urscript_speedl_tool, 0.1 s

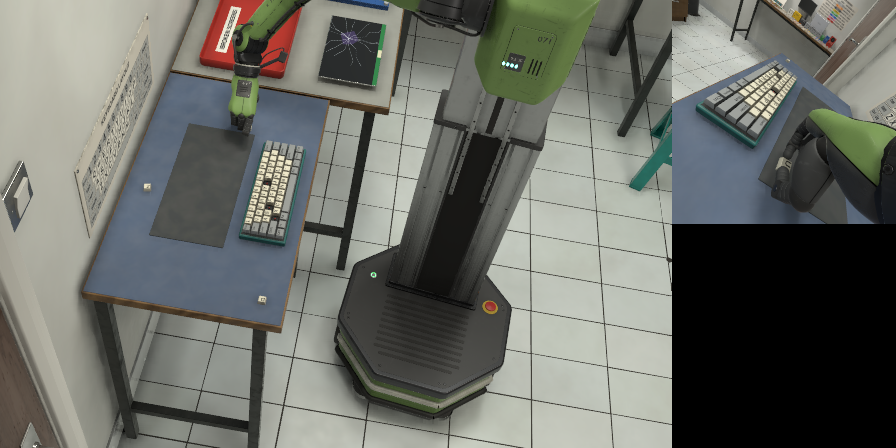R -67 1484 1429, 0 100 0, -11 0 -99, 5, tips 18 32 107, 18 60 108, 7 45 64, -10 42 56. Base. Camera 1517, 8 79 61, 99 -10 0

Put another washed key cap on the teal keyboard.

speedl(in_tool([0.004, -0.003, -0.005, 0.00, 0.00, 0.00]), a=5)
rq_move(255)
set_thumb([0.000, 0.000, 0.000])
set_index([0.000, 0.000, 0.000])
set_middle([0.000, 0.000, 0.000])
set_ring([0.000, 0.000, 0.000])
set_base([0.000, 0.000, 0.00])
